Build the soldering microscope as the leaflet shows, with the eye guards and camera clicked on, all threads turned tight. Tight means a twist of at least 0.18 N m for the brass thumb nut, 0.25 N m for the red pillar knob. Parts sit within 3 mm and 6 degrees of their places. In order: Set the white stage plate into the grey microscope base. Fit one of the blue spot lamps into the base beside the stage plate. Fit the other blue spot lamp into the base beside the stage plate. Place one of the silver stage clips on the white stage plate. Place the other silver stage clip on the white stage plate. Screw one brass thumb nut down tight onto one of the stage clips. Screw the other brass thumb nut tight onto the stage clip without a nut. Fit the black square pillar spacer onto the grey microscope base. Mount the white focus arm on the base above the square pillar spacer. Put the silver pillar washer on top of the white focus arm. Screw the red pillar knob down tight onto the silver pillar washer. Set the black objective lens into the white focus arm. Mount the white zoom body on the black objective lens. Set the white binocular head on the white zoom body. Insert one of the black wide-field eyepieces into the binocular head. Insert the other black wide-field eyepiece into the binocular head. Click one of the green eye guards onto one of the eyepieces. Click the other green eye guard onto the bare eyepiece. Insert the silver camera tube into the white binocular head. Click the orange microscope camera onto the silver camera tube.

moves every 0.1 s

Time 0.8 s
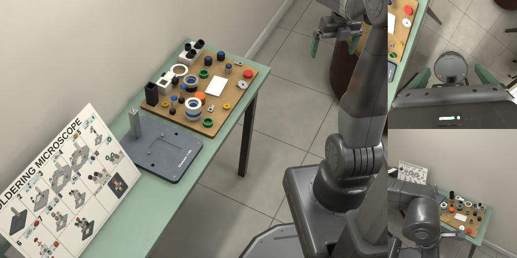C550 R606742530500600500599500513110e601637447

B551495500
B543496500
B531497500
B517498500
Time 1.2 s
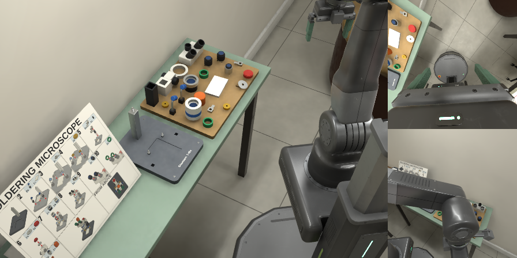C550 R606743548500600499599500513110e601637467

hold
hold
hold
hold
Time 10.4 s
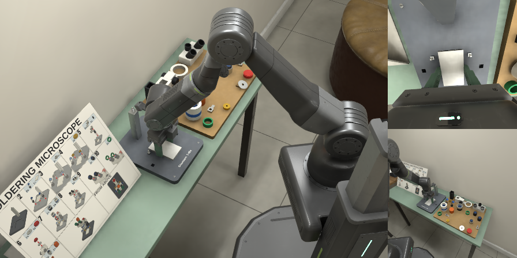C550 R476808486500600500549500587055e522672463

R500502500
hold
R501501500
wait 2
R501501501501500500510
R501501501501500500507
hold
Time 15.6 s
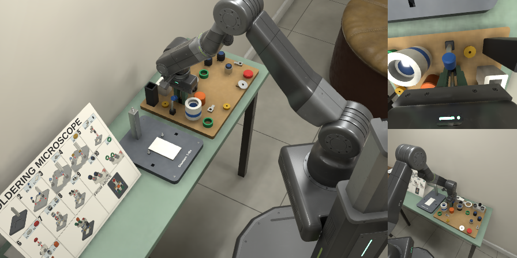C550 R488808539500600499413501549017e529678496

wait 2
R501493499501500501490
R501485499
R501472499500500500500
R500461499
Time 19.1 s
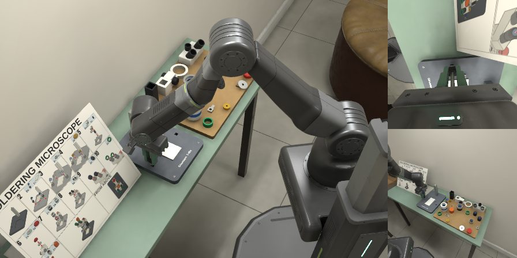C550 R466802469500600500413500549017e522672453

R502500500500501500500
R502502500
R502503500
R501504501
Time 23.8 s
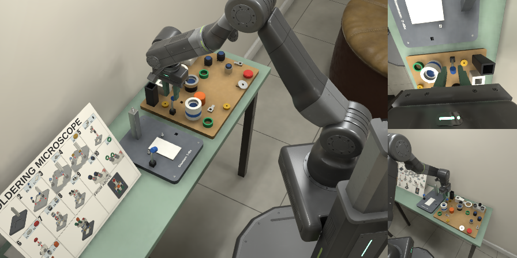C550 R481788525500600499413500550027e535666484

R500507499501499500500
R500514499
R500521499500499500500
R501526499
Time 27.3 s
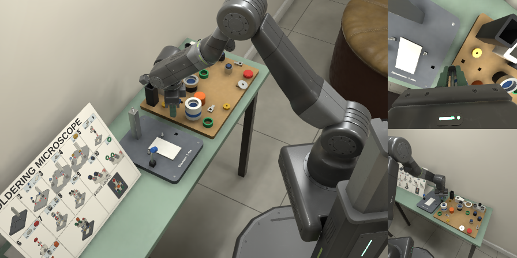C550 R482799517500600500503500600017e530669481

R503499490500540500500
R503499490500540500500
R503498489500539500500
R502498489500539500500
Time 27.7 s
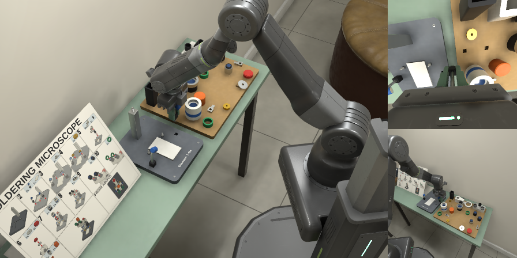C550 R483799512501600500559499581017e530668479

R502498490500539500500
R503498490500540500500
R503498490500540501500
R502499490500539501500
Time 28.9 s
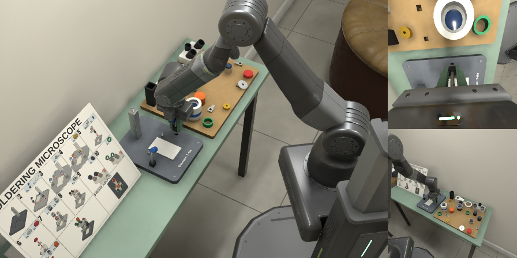C550 R485802502500600500587500451017e530667473

hold
hold
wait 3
R501499501
hold
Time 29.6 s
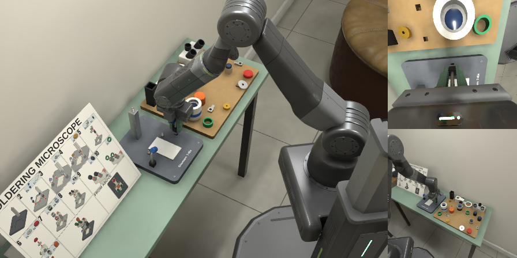C550 R485802502500600500587500451017e529667473

hold
hold
R501501500
R502503501499501501500
R501504501
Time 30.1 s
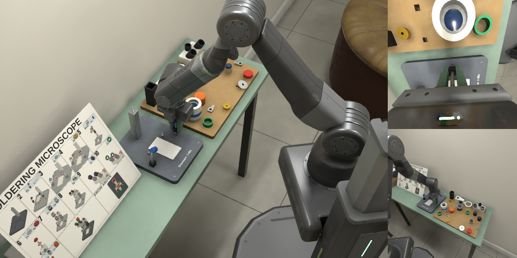C550 R485803502500600499587500450017e529668473

R501504500
R500504499
R501504500
hold
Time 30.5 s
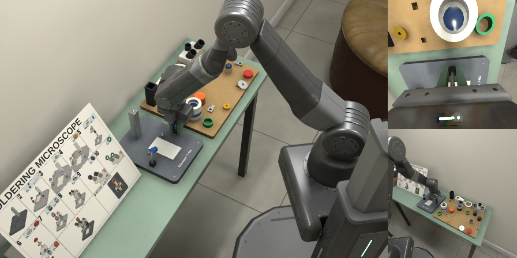C550 R485805502500600499587500450017e528669474

hold
hold
R501502500
R501504500
R501505500
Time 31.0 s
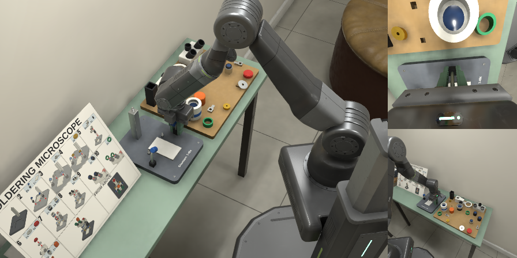C550 R485806502500600499587500450017e527670474

R501504500500500500510
R501502500500500500507
hold
hold
hold
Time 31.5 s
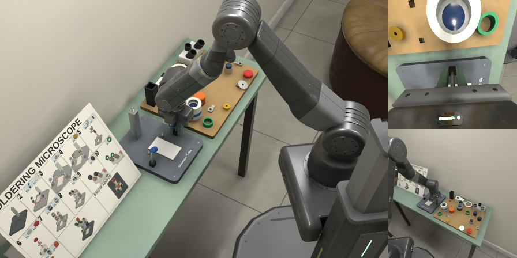C550 R485808502500600499587500450017e526671474

hold
hold
hold
hold
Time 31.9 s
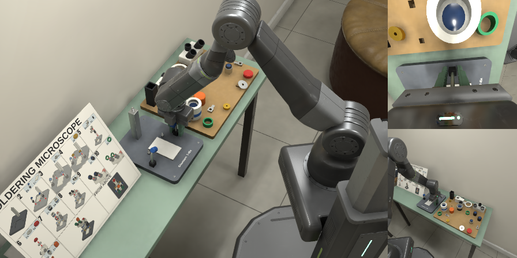C550 R485808502500600499587500450024e526671474

hold
hold
hold
R501493499
R501485499
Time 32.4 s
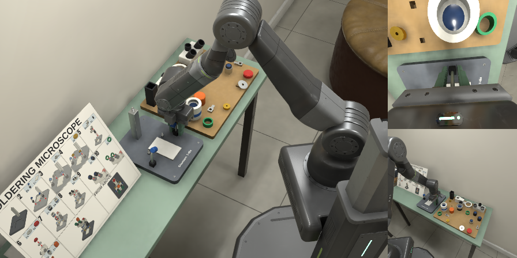C550 R485806502500600499587500450024e527670474

R501471500
R501461501500499500508
R505457506500496499500
R510461514500492499500
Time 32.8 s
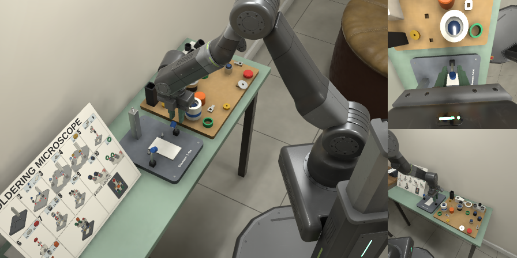C550 R486789504500600499589499454031e536661472

R519479527500484499500
R528497538499477498500
R531505543499475497500
R531505544499474497500
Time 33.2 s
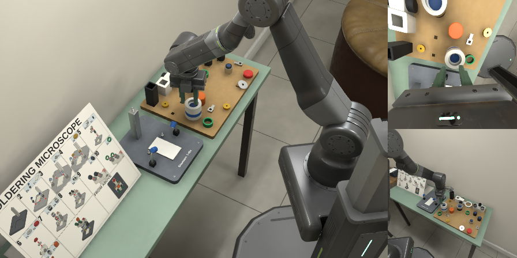C550 R498788521503600498599496486032e542659480

R532505543498473498500
R532505543498473498500
R531504543498474498500
R531504543498474498500
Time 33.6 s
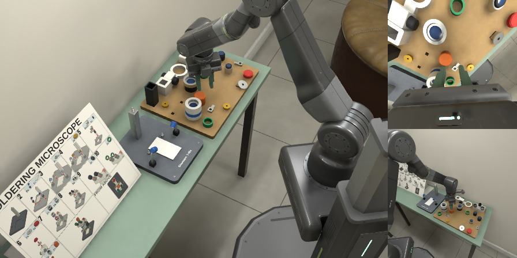C550 R510790538507600497597494522032e545661492

R532504543498474498500
R531505543498473498500
R531505543497473498500
R531504543497474499500
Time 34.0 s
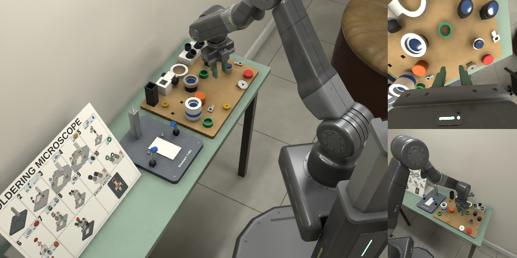C550 R525792560511599496578494563032e549666505

R531504543497474499500
R531504543497474498500
R531504543496474498500
R531506541496474499500
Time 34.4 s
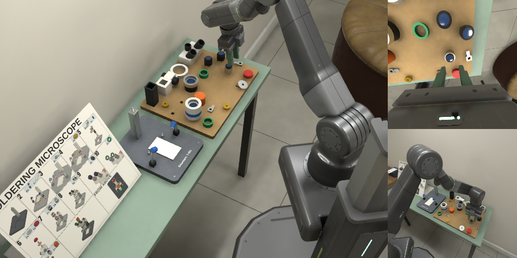C550 R538794579515599494547498588032e554672518

R526514534497479499500
R519521525498484499500
R510521513499491500500
R504516504500497500500
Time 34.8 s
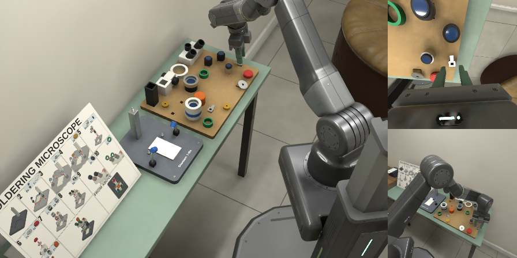C550 R545803588516598494529501596032e556681527

R501508500
hold
R500499499
hold
hold
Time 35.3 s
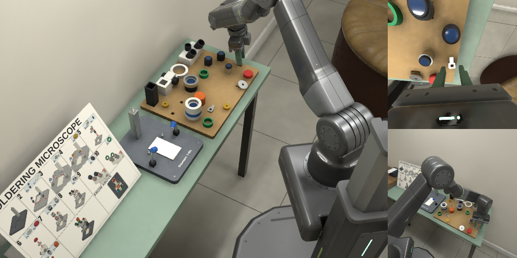C550 R545804588517598494529500596032e556682528

hold
hold
R501499498
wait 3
R499502500500502500500
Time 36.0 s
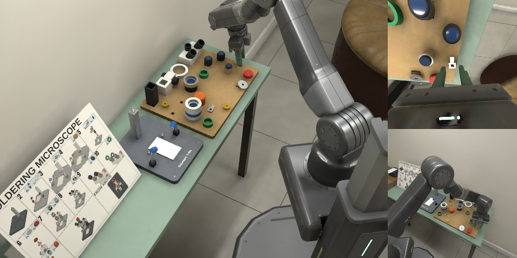C550 R545804588517598495529500596032e556682528

R498506501500503500500
R499509500
R500509500
R500505499
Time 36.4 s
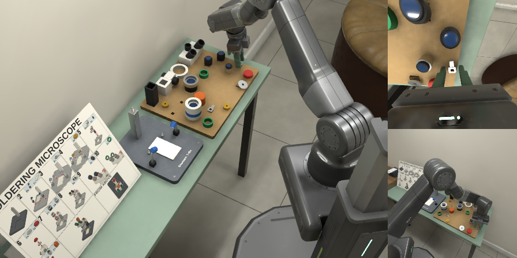C550 R544808588517598494531500595032e554685529

hold
R501500499
R501499500501501500479
R501499500
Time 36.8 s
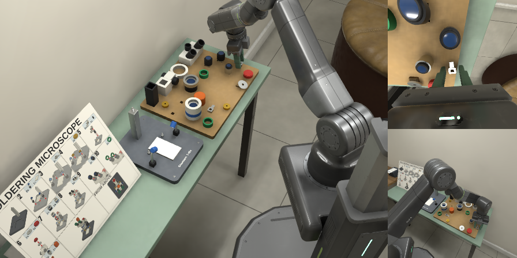C550 R544808589517598495532500595032e554685530

R501499499500500501500
hold
R501499499500500500500
hold
hold
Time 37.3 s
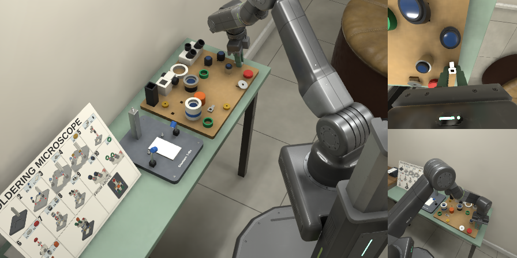C550 R544808588516598494532500595017e554685529

R501499500500500500490
hold
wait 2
R500493499
R500484498
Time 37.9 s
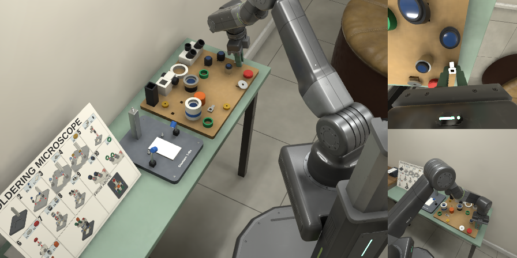C550 R544808589517598494532500595017e555685529

R497472494500502501500
R492463488501506501500
R484463477501511501500
R477470467501515501500
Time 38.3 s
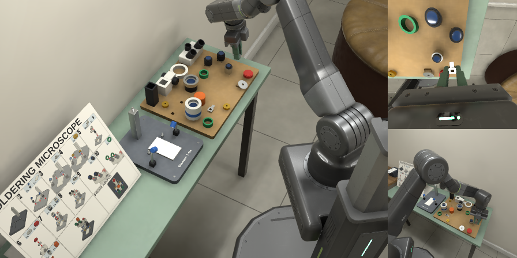C550 R540794583515599494540500591017e556675521

R471482461501518501500
R469492458501519501500
R468496457501520502500
R468496457501520502500
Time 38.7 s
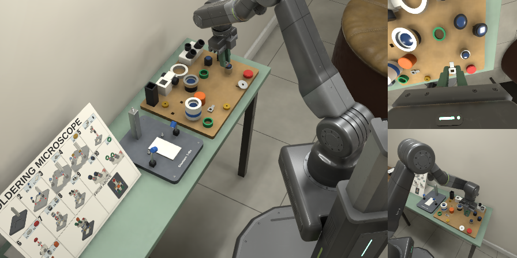C550 R526789565511599493565498576017e552667510

R468496457500520502500
R468497456500521502500
R468496456500521501500
R469496456500520501500
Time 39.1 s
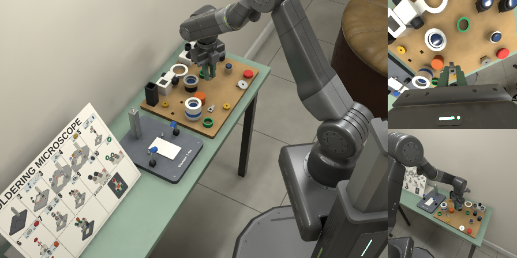C550 R512788546507599491585499552017e547664499

R468496457500520502500
R468496457499520502500
R468497457499521501500
R468496457499521501500
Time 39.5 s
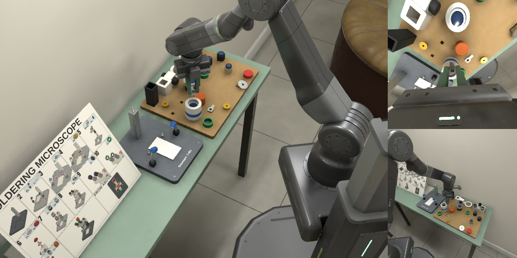C550 R497786527502599489597500524017e542661488

R468496456499520501500
R468496457499520501500
R468496457498520501500
R468496457498520501500
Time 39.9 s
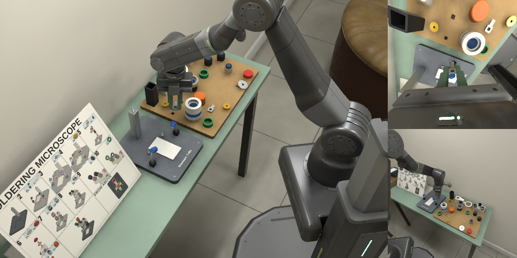C550 R483785508498599488600501493017e538661477

R468497457498521501500
R469499457497521501500
R470507459497519500500
R473517463498517500500
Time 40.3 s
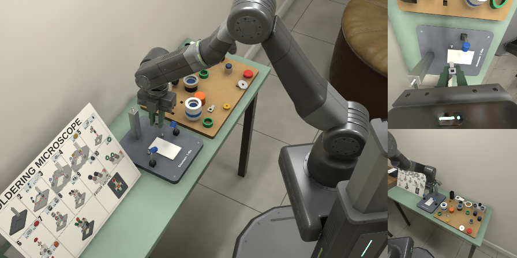C550 R469786489494599486593501463017e533663468

R480529473498513501500
R489535484498508501500
R496530494
R499519499
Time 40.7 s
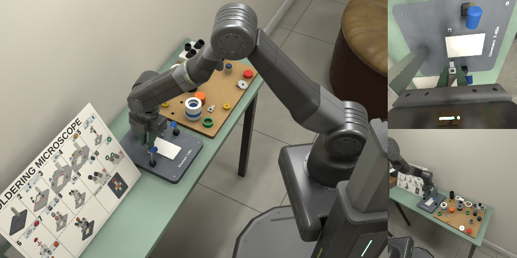C550 R463799481492598484587500451017e524671465

R501508500
R501502500
hold
hold
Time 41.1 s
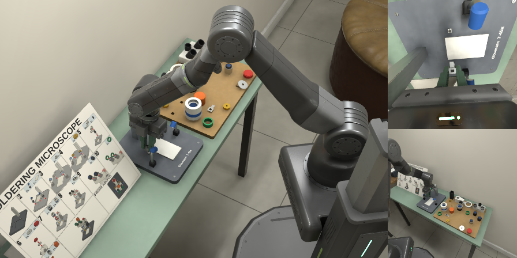C550 R462802481491598484587500451017e523673465

R502502500
R503505500501500499500
R503508500
R501509500
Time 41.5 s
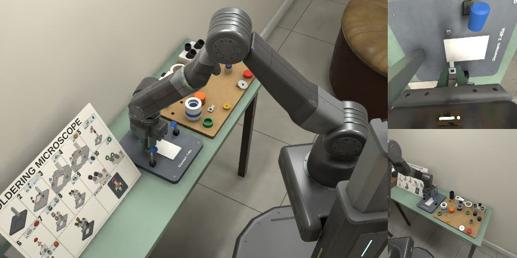C550 R463804481492599485587499451017e521674465

R501507500
R501505500
R501504500
R501503500
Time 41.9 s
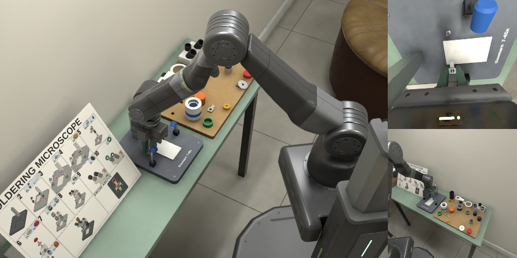C550 R463807481492599485587499451017e520676465

R500501500
hold
hold
R501499500
hold
hold
R501499501
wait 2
R501501500
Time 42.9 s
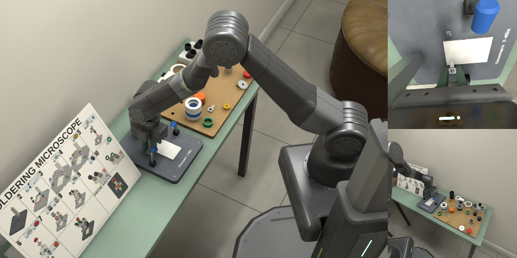C550 R463807481492599485587500451017e520676466

R501502500500500501510
R501502500500500500507
hold
hold
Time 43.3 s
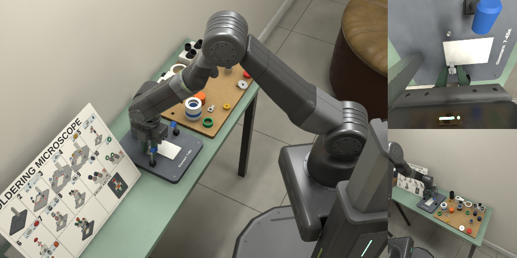C550 R463808481492599485587499451024e519676466

hold
hold
R501499500
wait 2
R501494500
R501486500
R503474502
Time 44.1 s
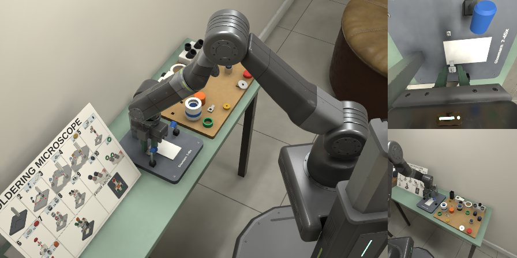C550 R463805481492599485587500451024e521675466

R507465506
R515462513
R522465520
R529474527
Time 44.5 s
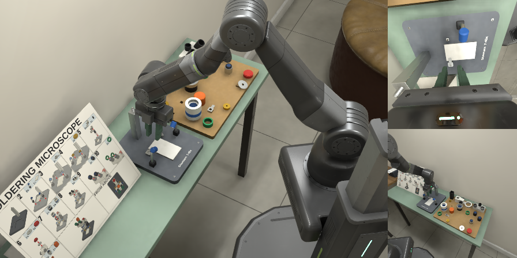C550 R468792485492599485587500451024e531664467

R535484531500501500500
R537491533
R537493533
R537494533
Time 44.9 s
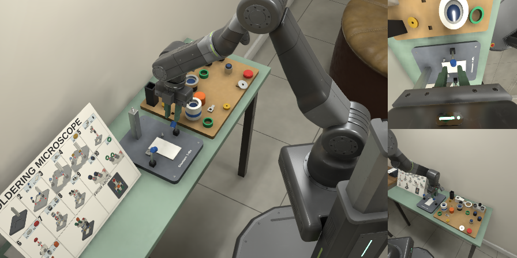C550 R482785499492599485587500450024e541658475

R537494533
R537493533
R538494533
R537499533
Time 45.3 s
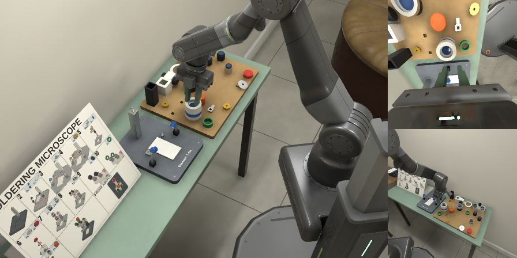C550 R500782516491598485587500450024e550654482

R536506532
R530520527500501500500
R523533520
R513538511
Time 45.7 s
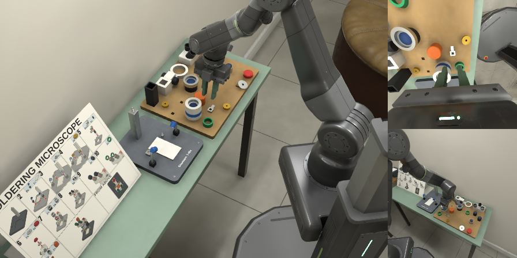C550 R513791528491598484586500450024e551658492

R505537504
R502528500
R501516499
R501506499
